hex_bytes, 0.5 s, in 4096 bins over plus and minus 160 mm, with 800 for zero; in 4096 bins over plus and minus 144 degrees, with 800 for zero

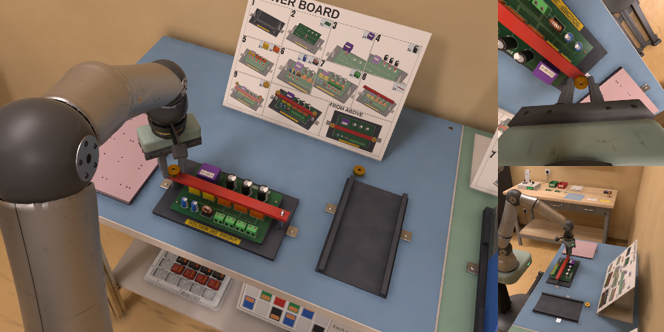R -116 700 585, 0 100 1, -90 0 -43, 26. Base. Camera 760, 4 76 65, 100 -6 0

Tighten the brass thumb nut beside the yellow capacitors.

7FD7F8802808800B5BFF0800800800
